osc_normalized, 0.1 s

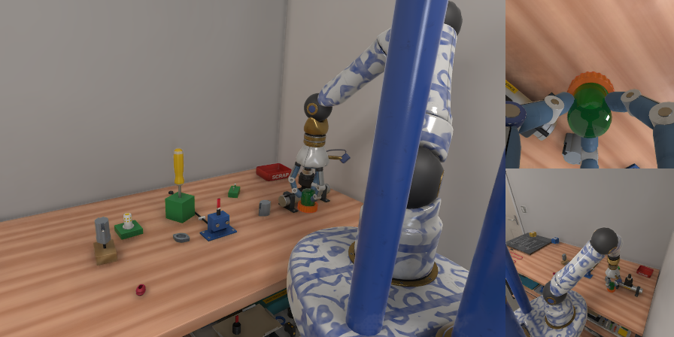R 444 -32 92, 1 0 -100, -57 82 0, 35, tips 0 -25 146, 22 13 146, -22 13 146. Base. Camera -394 461 506, 88 -33 -34, -34 -94 4

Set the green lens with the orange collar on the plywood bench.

[0.003, -0.002, -0.053, 0.000, 0.000, 0.000, 0.71, 0.000, 0.000, 0.000, 0.000, 0.000, 0.000, 0.000, 0.000, 0.000, 0.000, 0.000, 0.000]
